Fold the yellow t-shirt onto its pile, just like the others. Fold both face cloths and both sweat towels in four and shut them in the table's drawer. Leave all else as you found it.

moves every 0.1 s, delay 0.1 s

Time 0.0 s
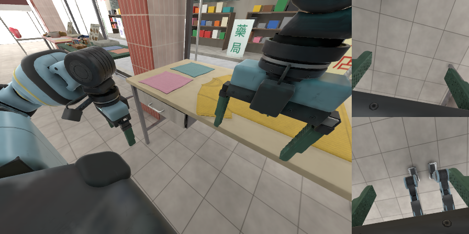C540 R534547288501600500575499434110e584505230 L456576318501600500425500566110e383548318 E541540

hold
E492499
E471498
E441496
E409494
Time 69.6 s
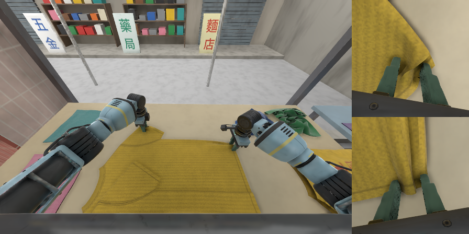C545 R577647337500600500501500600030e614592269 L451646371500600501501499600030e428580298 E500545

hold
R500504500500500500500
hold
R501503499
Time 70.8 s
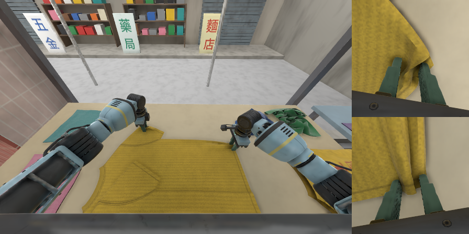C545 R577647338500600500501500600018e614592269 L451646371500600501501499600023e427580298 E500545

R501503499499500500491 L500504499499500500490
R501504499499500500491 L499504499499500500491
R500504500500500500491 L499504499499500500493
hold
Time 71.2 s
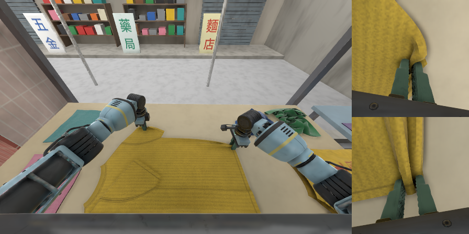C545 R577647337500600500501500600018e614592269 L451646371501600501501499600004e428580298 E500545

hold
R501503500
R501503500499500500495
hold
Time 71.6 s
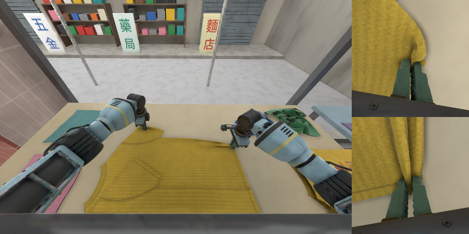C545 R577647337500600500501500600004e614592269 L451646371501600501501499600004e428580298 E500545

R500504500500500500500
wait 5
R500503500
hold
hold
R500504500
hold
hold
hold
hold
L500505499
hold
hold
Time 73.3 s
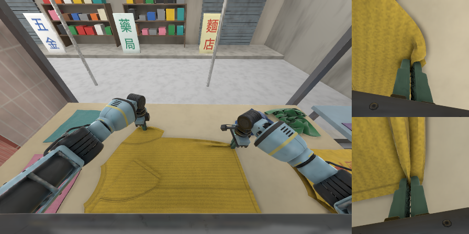C545 R577647338500600500501500600004e614592269 L451646371501600501501499600004e428580298 E500545

L499504499
hold
hold
R500503500
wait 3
R501504500
hold
hold
L500505500
hold
hold
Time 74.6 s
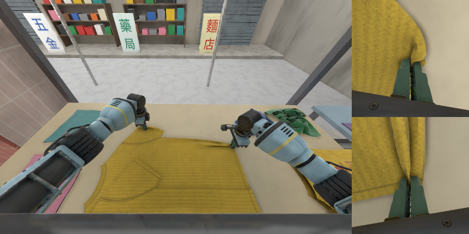C545 R577647338500600500501500600004e614592269 L451646371501600501501499600004e428580298 E500545

L499504499
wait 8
L500505499
hold
hold
hold
L500504499
hold
hold
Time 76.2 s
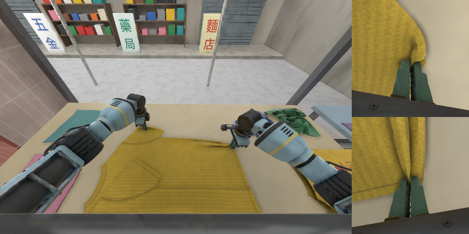C545 R577647337500600500501500600004e614592269 L451646371501600501501499600004e428580298 E500545

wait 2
R500501499501500500500 L499497499
R500498499502500500500 L499489498500500501500
R501494499503500500500 L498478496
R501491498504500500500 L498471493
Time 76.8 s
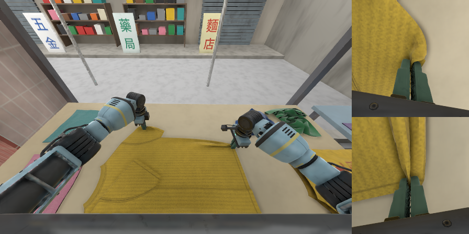C545 R577645337500600503501497600004e615592267 L451641370500600501501499600004e424580297 E500545

R500490497504500499500 L499470491500501500500
R500490497504500499500 L499472489501501500500
R501491496504500500500 L499473487
R500491495504500500500 L499474484
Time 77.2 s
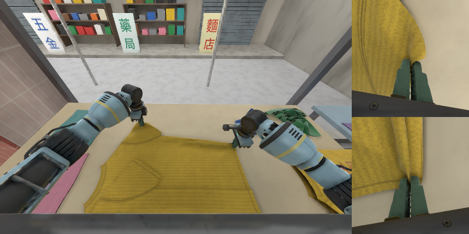C545 R577641335500600510501490600004e618590265 L451628365500600502501498600004e415579296 E500545

R500492494504500500500 L500474480500500500500
R500492494504500500500 L499476478501500500500
R500493494504500500500 L499479477
R500494493504500500500 L499481475500500500500e479495493
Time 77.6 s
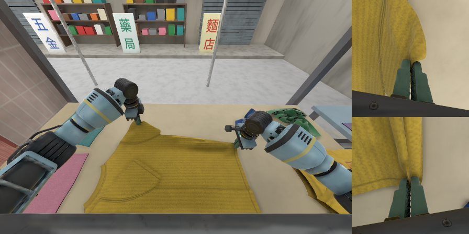C545 R577638333500599515501485599004e621590262 L450619357500600504501496600004e408579293 E500545

R500496492504500500500 L500484474501500500500e476488494
R500495492505500500500 L500486473e475484494
R500495492504500500500 L500488471500500500500e475482493
R500496492504500500500 L500489470500500500500e478485492
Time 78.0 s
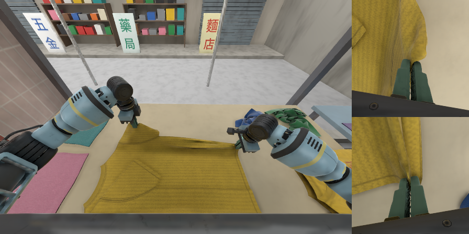C545 R577635329500597522501478597004e625588257 L450611344500600505501495600004e395573289 E500545

R500497492504500500500 L500490470e479486492
R500498491504500500500 L500492469500500500500e481489491
R501498491504500500500 L500495468500500500500e484495490
R500498492504500500500 L500497468501500500500
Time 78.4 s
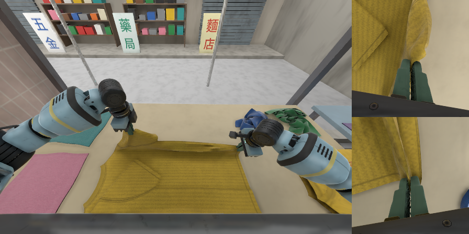C545 R577634326500596529501471596004e629587252 L450607330500600507501493600004e387569285 E500545

R500501491504500500500 L499502469
R500501491504500500500 L499504469500500500500
R500501491505500500500 L500506468500500500500
R500502491505500500500 L500508468501500500500
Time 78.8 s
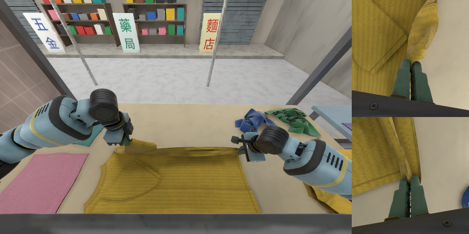C545 R577634322500594535501465594004e631586247 L450609316500600508501492600004e382571280 E500545

R500502492504500500500 L500509469
R500502492504500500500 L500510471500500500500
R500503492504500499500 L500512473500500500500
R500504493504500500500 L500514473501500500500
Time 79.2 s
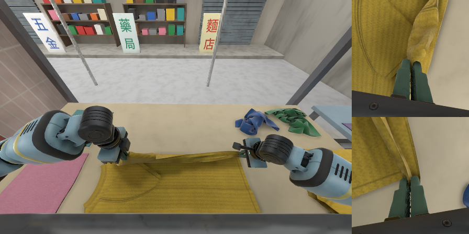C545 R577635318501591541501459591004e634584243 L450613303500600509501491600004e378573275 E500545

R500505493504500500500 L499517473
R501505493505500500500 L500520475501500500500
R500506493505500500500 L500524478
R500507495505500500500 L500525480
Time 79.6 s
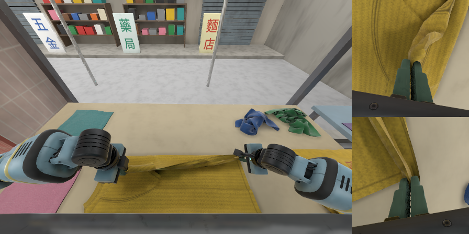C545 R577637316500589546502454589004e635583240 L450621294500599511501489599004e376576271 E500545

R500508496505500500500 L500526484501500500500
R500508496505499500500 L500527487
R500508497505499499500 L500529489501500500500
R500508498505500499500 L499529492
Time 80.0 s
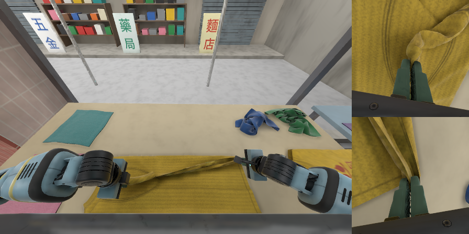C545 R577640314500585553501447585004e636583236 L450633287500599512501488599004e375582265 E500545

R500507498504500500500 L500525495501500500500
R500506499 L500519497
R500503500501500500500 L500510499
hold
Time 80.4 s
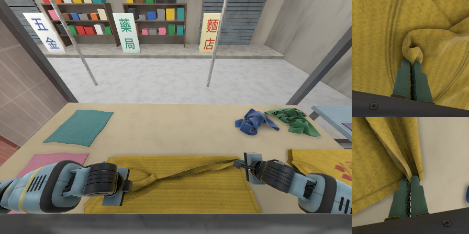C545 R577643313501582557501443582004e636584233 L450643285500599513501487599004e374586261 E500545

L500500500
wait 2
R500499504 L500499504
R501498507 L500499507
R501498505 L501499506
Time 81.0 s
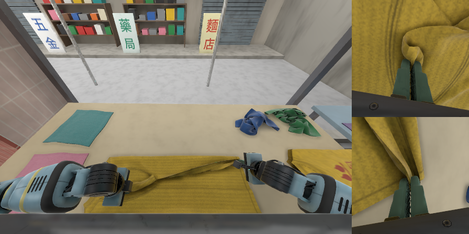C545 R577642314501582557501443582004e636585234 L450642285500599513501487599004e374586261 E500545

hold
hold
R500500500
hold
R500500500500500500540 L500500500500500500540
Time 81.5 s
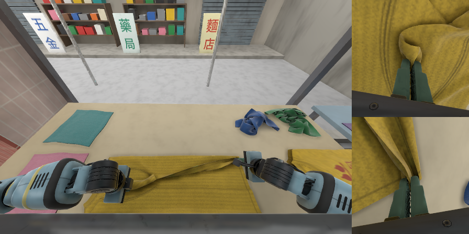C545 R577642315501582557501443582004e635585234 L450642287500599513501487599004e375586262 E500545

R500498499500500500540 L500499499499500500540e499496503
R500496499500500500536 L500498499497500500538
R499495499 L500498499496500500500
R499495499 L500498499496500500500
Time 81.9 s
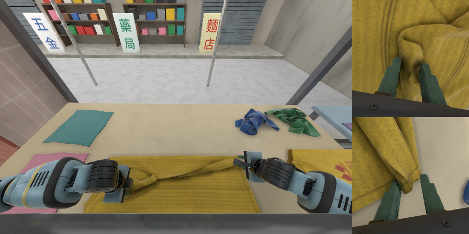C545 R577641315501582557501443582037e636584234 L450642286500599511501489599036e375585263 E500545

R500497499
L500499500
hold
hold
hold
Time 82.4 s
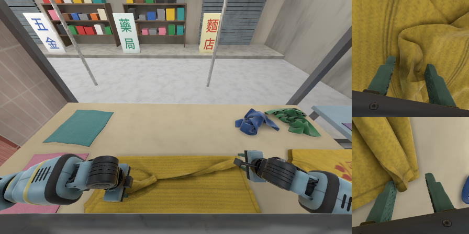C545 R577640314501582557501443582045e636584234 L450641286500600508501492600045e375584264 E500545

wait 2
R500495498498501500500 L499497501496500500500
R500490496495501500500 L498493502493500500500
R501485496492500500500 L497487505489500500500
R502483495489500500500 L495484507487500499500
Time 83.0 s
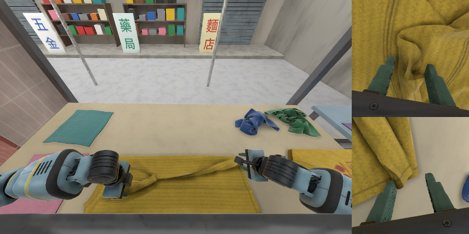C545 R577637313501585552501447585045e636583235 L449639287500600500501500600045e375583265 E500545

R503482496488500500500 L493482510490500499500
R503482496487500501500 L491482512495500500500
R505482497486500501500 L487482515500500500500
R507483498486500500500 L484483518503500500500
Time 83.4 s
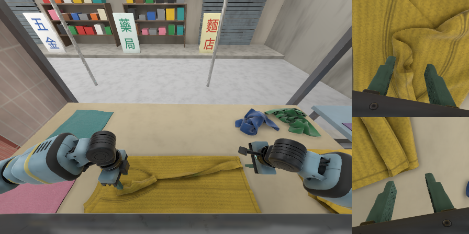C545 R579628311500594534502466594045e637578241 L445630292500599489501511599045e374577268 E500545

R509484499486500500500 L481482520504500500500
R511484501486500500500 L478482522504500500500
R513485502486500500500 L475483524505500500500
R514486502486501500500 L473483524505500500500
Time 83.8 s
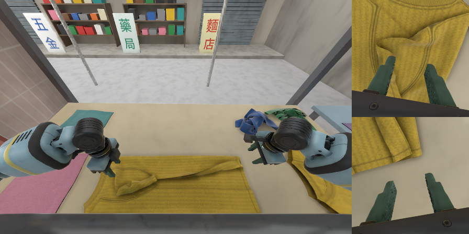C545 R584621311500599513501487599045e636577248 L436622302501600496501504600045e369571265 E500545

R512488502489501500500 L477486520
R509492502492500500500 L483490515502500500500
R505496502 L490495509
R501499501499500500500
